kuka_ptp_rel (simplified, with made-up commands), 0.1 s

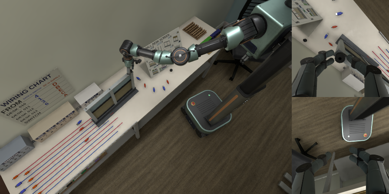R joints -49 9 120 9 -74 -85, 130 -256 84, -5 4 -100, 2 100 4, 45, tips 0 -31 145, 12 30 146, -12 30 146. L joints 25 63 42 55 -88 -77, 385 745 294, 1 -1 -100, -81 59 -2, 31, tips 0 25 146, 12 -24 147, -12 -23 147. Torso joints 878. Base. Camera -274 971 1271, 39 -21 -90, -47 -88 0

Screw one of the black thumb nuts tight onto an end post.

R: GRIP(44.9)
L: PTP_REL {A1 -0.86, A2 0.17, A3 0.74, A4 0.52, A5 0.30, A6 11.93}
